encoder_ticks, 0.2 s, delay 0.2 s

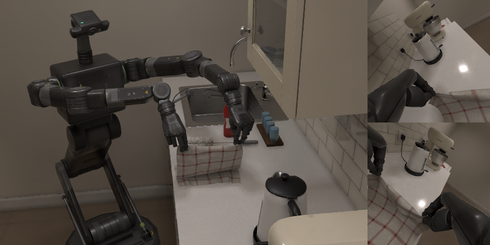R joints 102 -6 -95 58 63 -79 90, 613 104 1067, 10 14 -99, 94 -33 5, 0, tips 16 39 125, 24 49 125, 6 48 124, -10 43 56, -22 42 51. L joints 106 31 -108 46 106 -51 7, 712 280 1078, 4 -8 -100, -99 14 -5, 0, tips 15 -48 123, 23 -45 124, 5 -47 124, -10 -43 56, -22 -41 51. Torso joints 308. Base. Camera 1801 -654 1875, -75 48 -45, 56 83 -4
3213,1978,969,2712,2763,1155,3073,0,16,39,125,24,49,125,6,48,124,-10,43,56,-22,42,51,3259,2399,819,2573,3252,1463,2125,0,15,-48,123,23,-45,124,5,-47,124,-10,-43,56,-22,-41,51,308,0,0,2048

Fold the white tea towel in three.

3117,1983,987,2667,2642,1203,3055,0,20,76,104,18,30,116,4,34,115,-10,44,56,-21,41,52,3159,2323,858,2442,3266,1534,2062,0,20,-78,105,17,-30,116,4,-32,114,-10,-43,55,-21,-41,52,307,0,0,2048
